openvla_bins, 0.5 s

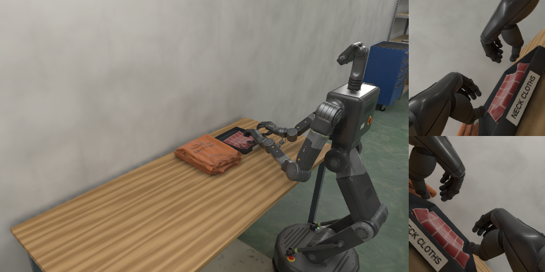R 373 -29 2172, -64 27 72, -57 -80 -21, 22, tips 15 28 124, 21 65 125, 4 65 125, -13 66 122, -27 68 110. L 285 17 2078, -56 28 78, 4 95 -31, 22, tips 15 -28 124, 21 -65 125, 4 -65 125, -12 -66 121, -27 -68 109. Base. Camera 992, 2 -90 -43

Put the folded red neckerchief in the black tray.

140 119 112 128 128 128 59 128 128 128 128 128 128 128 128 128 128 128 128 128 128 128 140 119 111 128 128 128 59 128 128 128 128 128 128 128 128 128 128 128 128 128 128 128 128 128 128
